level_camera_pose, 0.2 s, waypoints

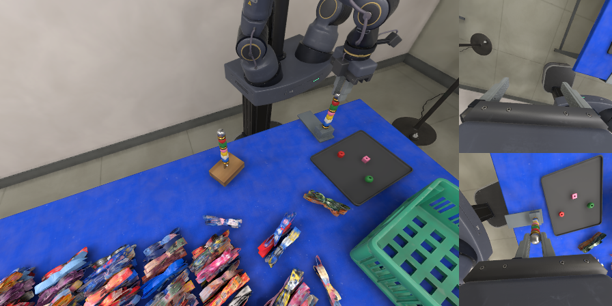R 295 420 512, 0 100 0, 27 0 -96, 22. L 746 284 782, 0 100 0, -86 0 -51, 110. Base. Camera 607, -6 80 59, 100 8 0
R574605378500600500527500404022 L686571446500600500414500449110 B500500500

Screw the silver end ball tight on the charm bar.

R574605378500600500506500400032
